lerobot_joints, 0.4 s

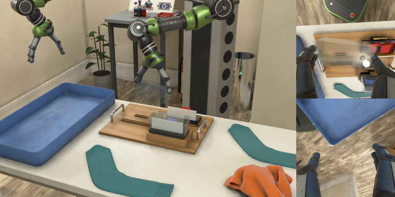R joints 4 45 31 -3 -116 -5, 626 -267 221, 0 0 -100, 100 0 0, 126, tips 0 -75 146, 12 74 147, -12 74 147. L joints -25 -5 89 -30 -111 -50, 370 143 126, 0 0 -100, -32 95 0, 126, tips 0 72 145, 12 -77 145, -12 -77 144. Torso joints 820. Base. Camera 1231 1173 705, -57 -70 -42, -77 64 -2
{"right_j1.pos": 4.2, "right_j2.pos": 45.4, "right_j3.pos": 30.6, "right_j4.pos": -3.0, "right_j5.pos": -115.8, "right_j6.pos": -4.6, "right_grip.pos": 100, "right_thumb_x.pos": 0.0, "right_thumb_y.pos": -74.8, "right_thumb_z.pos": 145.6, "right_index_x.pos": 11.5, "right_index_y.pos": 73.6, "right_index_z.pos": 146.7, "right_middle_x.pos": -11.5, "right_middle_y.pos": 73.6, "right_middle_z.pos": 146.7, "left_j1.pos": -24.9, "left_j2.pos": -4.9, "left_j3.pos": 88.7, "left_j4.pos": -29.7, "left_j5.pos": -110.9, "left_j6.pos": -50.2, "left_grip.pos": 100, "left_thumb_x.pos": 0.0, "left_thumb_y.pos": 72.3, "left_thumb_z.pos": 144.9, "left_index_x.pos": 11.5, "left_index_y.pos": -76.7, "left_index_z.pos": 144.7, "left_middle_x.pos": -11.5, "left_middle_y.pos": -76.7, "left_middle_z.pos": 144.5, "t1.pos": 820.0, "forward.pos": 0.0, "left.pos": 0.0, "turn_left.pos": 0.0}

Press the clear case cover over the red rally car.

{"right_j1.pos": 4.2, "right_j2.pos": 45.5, "right_j3.pos": 30.2, "right_j4.pos": -3.0, "right_j5.pos": -115.6, "right_j6.pos": -4.6, "right_grip.pos": 100, "right_thumb_x.pos": 0.0, "right_thumb_y.pos": -74.8, "right_thumb_z.pos": 145.6, "right_index_x.pos": 11.5, "right_index_y.pos": 73.6, "right_index_z.pos": 146.8, "right_middle_x.pos": -11.5, "right_middle_y.pos": 73.6, "right_middle_z.pos": 146.8, "left_j1.pos": -8.8, "left_j2.pos": -13.3, "left_j3.pos": 97.7, "left_j4.pos": -33.7, "left_j5.pos": -106.6, "left_j6.pos": -58.9, "left_grip.pos": 93, "left_thumb_x.pos": 0.0, "left_thumb_y.pos": 30.5, "left_thumb_z.pos": 149.9, "left_index_x.pos": 11.5, "left_index_y.pos": -41.7, "left_index_z.pos": 152.6, "left_middle_x.pos": -11.5, "left_middle_y.pos": -44.2, "left_middle_z.pos": 152.4, "t1.pos": 820.0, "forward.pos": 0.0, "left.pos": -0.1, "turn_left.pos": 0.0}
